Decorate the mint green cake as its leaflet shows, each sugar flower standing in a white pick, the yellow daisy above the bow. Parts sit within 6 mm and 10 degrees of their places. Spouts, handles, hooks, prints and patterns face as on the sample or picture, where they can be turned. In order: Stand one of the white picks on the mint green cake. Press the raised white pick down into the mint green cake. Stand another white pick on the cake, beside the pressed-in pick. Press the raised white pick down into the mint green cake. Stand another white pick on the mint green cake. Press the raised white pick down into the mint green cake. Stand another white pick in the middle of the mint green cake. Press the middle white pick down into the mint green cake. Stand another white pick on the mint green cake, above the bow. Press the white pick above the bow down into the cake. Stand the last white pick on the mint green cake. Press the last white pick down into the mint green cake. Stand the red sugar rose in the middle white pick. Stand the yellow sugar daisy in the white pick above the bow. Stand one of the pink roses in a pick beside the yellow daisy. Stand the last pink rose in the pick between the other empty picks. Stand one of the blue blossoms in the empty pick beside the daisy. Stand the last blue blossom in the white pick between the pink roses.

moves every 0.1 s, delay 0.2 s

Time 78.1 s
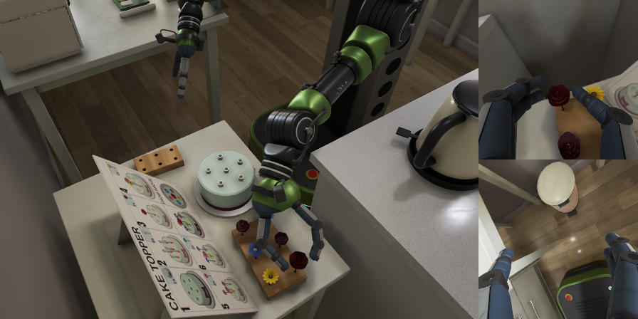C550 R455676470476592469482527595126t500425646i512574647m488574647e534611553 L525661329534547418406525476040t500529646i512472647m488472647e577609443

hold
Lt500495500i500504500m500505500
Lt500494500i500505500m500506500
Lt500494500
Lt500496500i500505500m500504500
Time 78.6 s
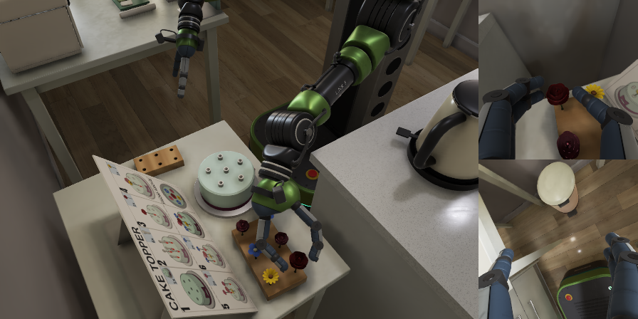C550 R455676470477592469482527595126t500425646i512574647m488574647e534611553 L525661329534547418406525476036t500527646i512473647m488474647e577609443

Lt500497499i500501500m500503499
Lt500494498i500502499m500505498
L501498500i500502499m500506498
L501494500t500493498i500504499m500508498
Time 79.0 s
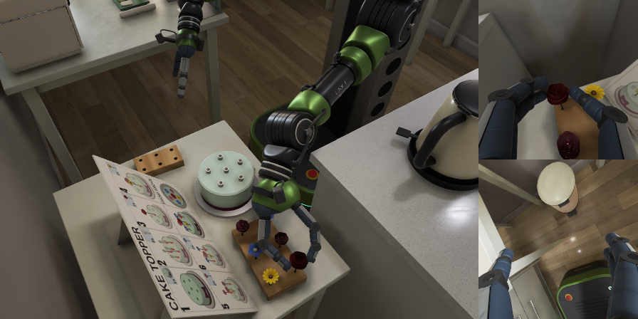C550 R455676470477592469482527595126t500425646i512574647m488574647e534611553 L525661329534547418406525476029t500523646i512478646m488476647e577609443

L501488500m500509498
L500480501
L500472501500501500500
L498467505500507500500t500494498m500510497
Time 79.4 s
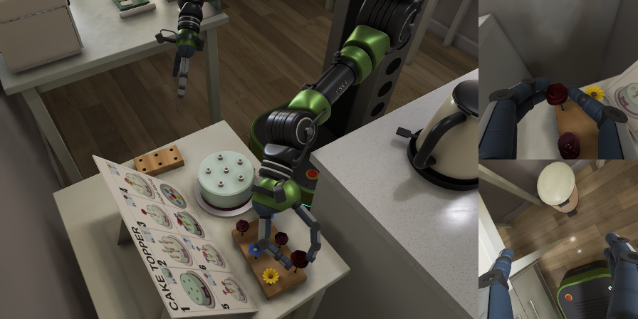C550 R455676470477592469482527595126t500425646i512574647m488574647e534611553 L525659329534547419406525476026t500521645i512481645m488476647e578609443

L496465509500514500500i500501499
L492467515500520500500
L487471520500523500500
L482476526500524500500
